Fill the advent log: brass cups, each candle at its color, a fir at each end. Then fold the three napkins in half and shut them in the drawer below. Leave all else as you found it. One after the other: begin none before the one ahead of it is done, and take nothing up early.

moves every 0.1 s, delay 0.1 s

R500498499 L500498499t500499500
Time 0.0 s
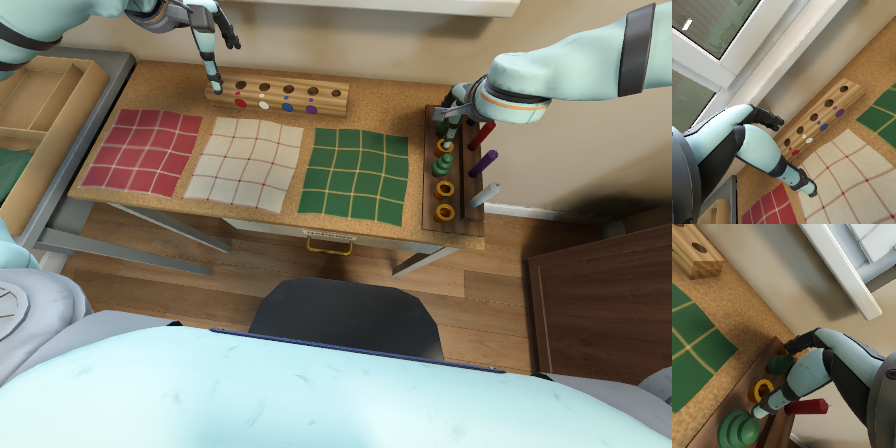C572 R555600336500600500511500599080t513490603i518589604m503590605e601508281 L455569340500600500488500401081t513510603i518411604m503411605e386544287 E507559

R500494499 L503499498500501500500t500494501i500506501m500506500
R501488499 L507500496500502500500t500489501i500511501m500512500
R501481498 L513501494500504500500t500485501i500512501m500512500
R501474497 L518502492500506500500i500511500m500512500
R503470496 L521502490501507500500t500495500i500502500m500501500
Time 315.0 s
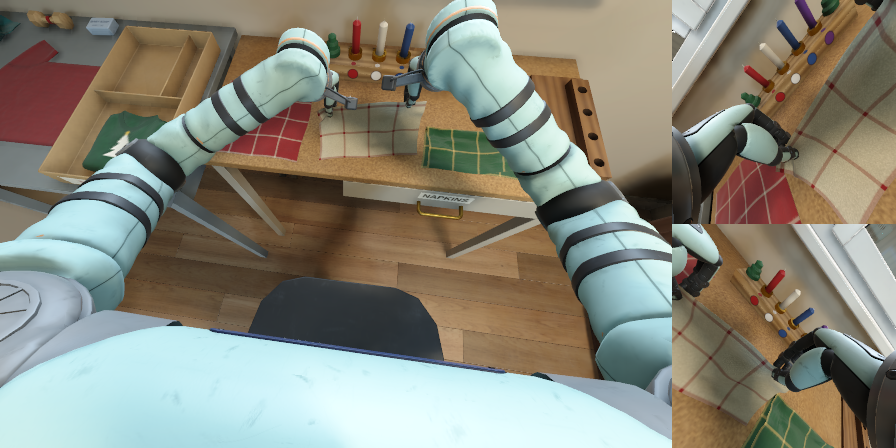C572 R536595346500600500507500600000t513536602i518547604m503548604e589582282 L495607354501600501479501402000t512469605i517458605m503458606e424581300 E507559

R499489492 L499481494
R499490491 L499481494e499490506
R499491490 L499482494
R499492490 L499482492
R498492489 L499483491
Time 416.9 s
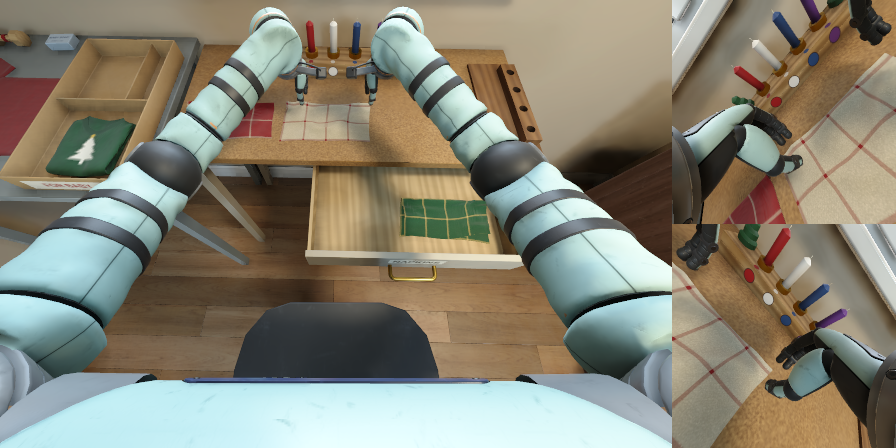C568 R523610383500600496494504600027t513519604i518558605m503559606e568573298 L480610383500600497496497400027t513480604i518441605m503441606e442573297 E500555

B505517500
hold
hold
hold
hold
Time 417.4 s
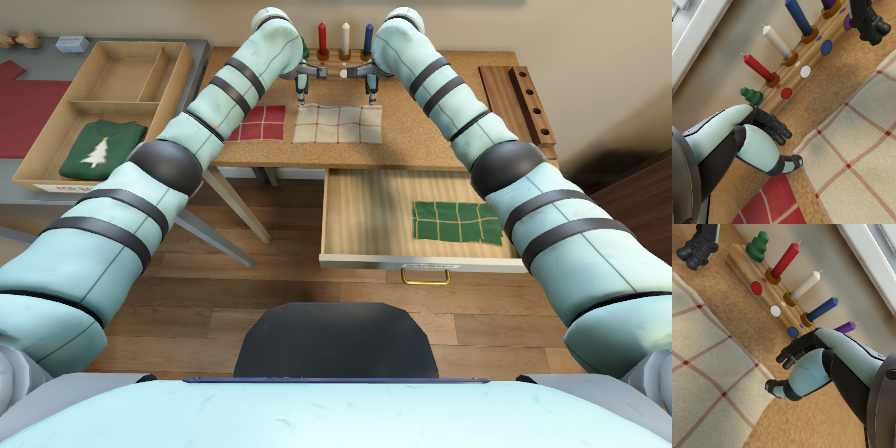C568 R523610383500600497494503600027t513519604i518558605m503559606e565573299 L480610383500600497496497400027t513480604i518441605m503441606e439573298 E500555

hold
hold
hold
hold
R502500499t500497500i500504500m500503499 L501500499t500503501i500497500m500497500
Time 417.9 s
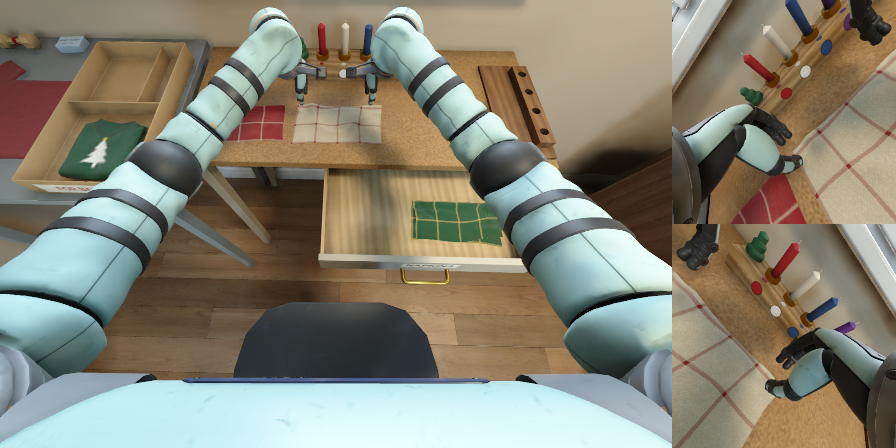C568 R523610384500600497494503600027t513519604i518558605m503559606e565573299 L479610383500600497496497400027t513480604i518441605m503441606e439573298 E500555

R504502499t500495500i500506500m500505499 L502502499t500505501i500496500m500495500
R505503500i500505500m500505500 L503504500499500500500t500504500
R507505500499499500500 L503505501499499500500
R508507500 L504507501
R508508500 L504508500
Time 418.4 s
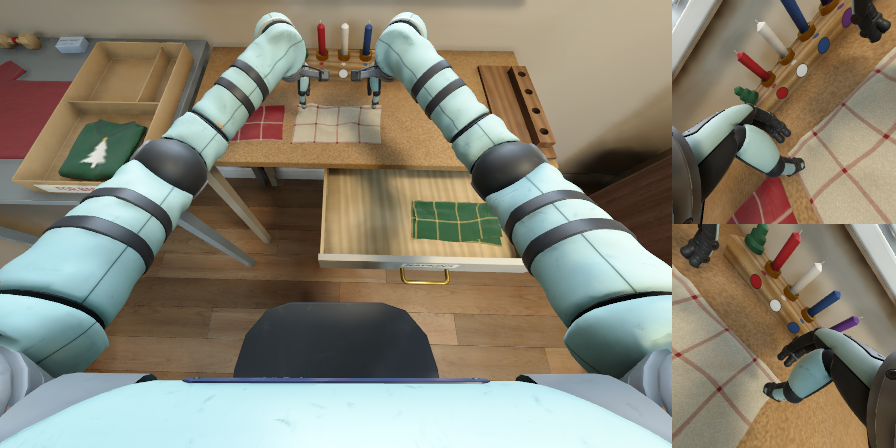C568 R525613384500600496493504600036t512515604i518564605m503564605e565573299 L481613384500600496496496400035t513484604i518437605m503437606e441573299 E500555

R505508500t500500501 L503509499499500500500
R503509499 L501509499
R501508498499500500500 L500507498
R500506498 L500505497
R500504498 L500503498
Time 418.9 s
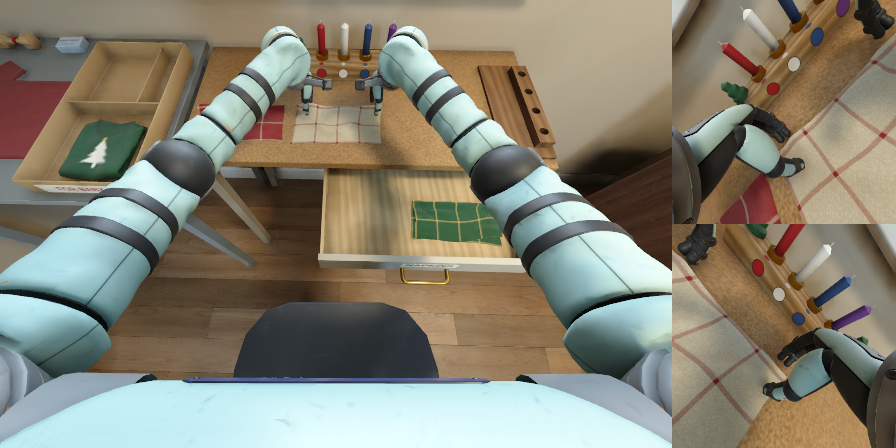C568 R527619385500600494493506600037t512515605i518564605m503564605e565575298 L482619385500600494497494400035t513485604i518437605m503437606e444573298 E500555

R500502498
L500499498
hold
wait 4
L499498497
hold
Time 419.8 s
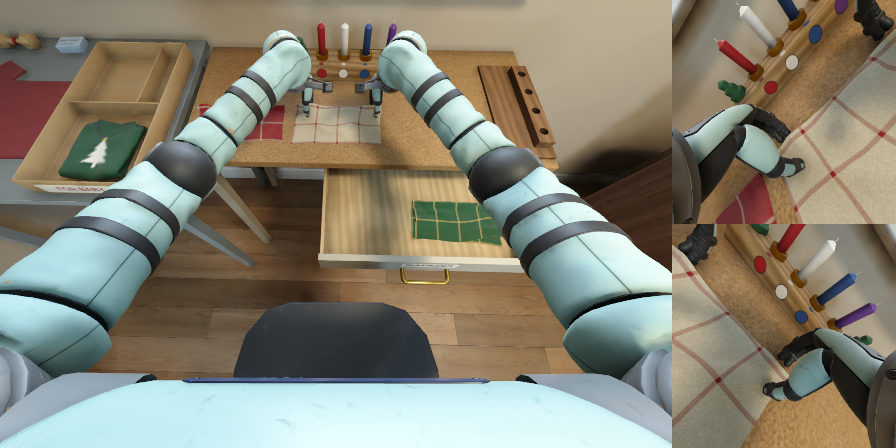C568 R527620385500600494493506600037t512515605i518564605m503564605e565575298 L482620385500600495497495400035t513485604i518437605m503437606e444573298 E500555

R500497497 L499497498
hold
hold
R500500499 L500499498
R500501499 L500500498
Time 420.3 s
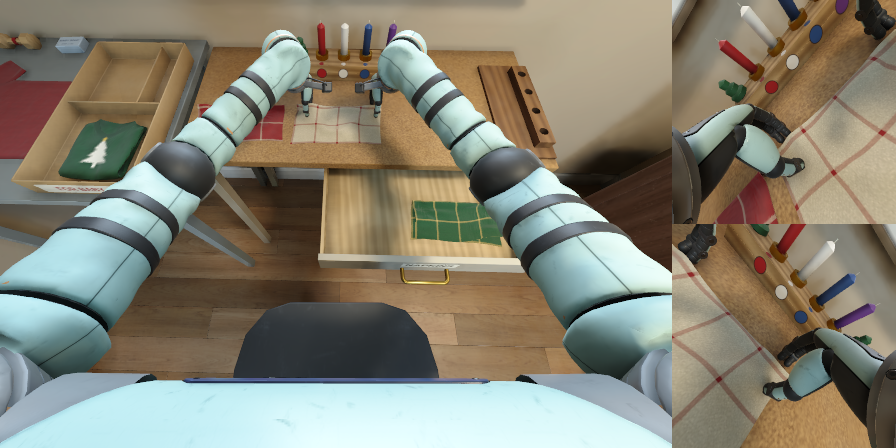C568 R527620384500600495493505600037t512515605i518564605m503564605e565575298 L482620384500600495497495400035t513485604i518437605m503437606e444574298 E500555

hold
hold
hold
Rt500506500i500495500m500495500 Lt500495500i500505500m500506500
hold
Rt500506500 Li500505500m500506500
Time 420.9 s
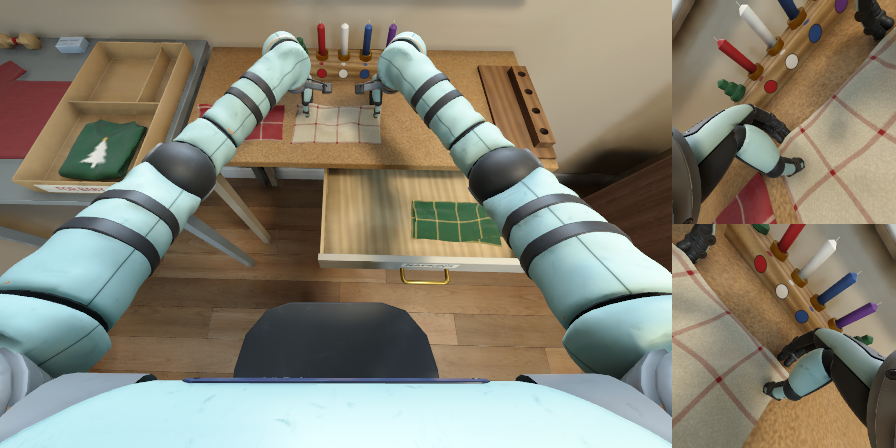C568 R527620385500600495493505600033t512517605i518562605m503563605e565575298 L482620384500600495497495400031t513483604i518439605m503439606e444574298 E500555

Rt500505500i500495500m500495500 Lt500496500i500505500m500506500
Rt500505500i500495500m500495500 Lt500496500i500505500m500506500
Rt500505500m500495500 Li500505500m500506500
Rt500505500i500495500m500494500 Lt500496500i500506500m500506500
Rt500506500i500495500m500495500 Lt500496500i500506500m500506500
